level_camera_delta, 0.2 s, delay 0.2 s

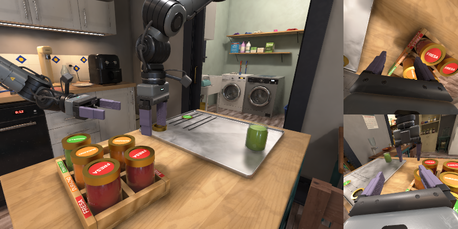R -198 157 545, 98 10 -17, -18 0 -98, 94. L -47 184 476, 0 100 0, -41 0 -91, 76. Base. Camera 330, 0 30 95, 100 -1 0

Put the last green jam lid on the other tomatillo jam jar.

R500500500 L527515592500531500500
